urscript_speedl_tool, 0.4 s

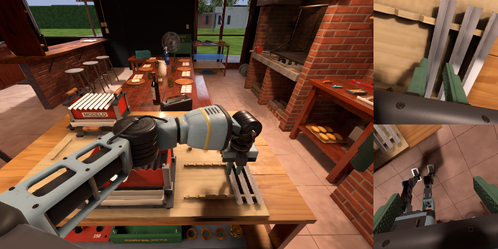R 338 191 154, 0 100 0, 96 0 -29, 110. L 175 471 380, 0 100 0, 100 0 1, 24. Base. Head 17 34. Camera 525, 0 57 83, 100 0 0

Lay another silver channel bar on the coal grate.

speedl(in_tool([0.000, 0.000, 0.000, 0.00, 0.00, 0.00]), a=5) # right
rq_move(0) # right
speedl(in_tool([-0.018, -0.008, 0.037, 0.00, 0.00, 0.00]), a=5) # left
rq_move(199) # left
set_base([0.000, 0.000, 0.000])
set_head([0.00, 0.00])
